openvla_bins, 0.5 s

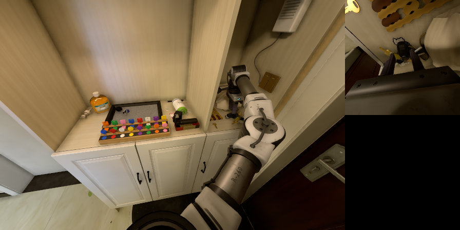R 362 -35 698, 19 77 61, 2 -62 78, 40. Base. Head -12 38. Camera 460, 0 -79 -61

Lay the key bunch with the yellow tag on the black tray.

127 146 142 128 129 126 93 128 128 128 128 128
